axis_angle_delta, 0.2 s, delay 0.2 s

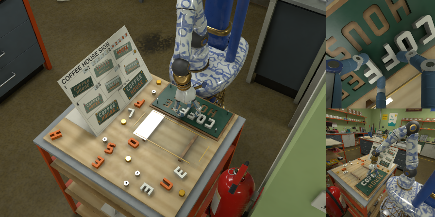R 382 148 45, 1 22 -97, 91 41 10, 55, tips 0 -33 146, 35 21 146, -28 17 146. Base. Camera 1211 525 1209, -53 -32 -79, -54 84 1

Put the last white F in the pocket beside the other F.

position: -0.1 0.0 0.0; gripper: 5.3; index: 0.0 0.0 0.0; middle: 0.1 0.0 0.0
base: 0.0 0.0 0.0
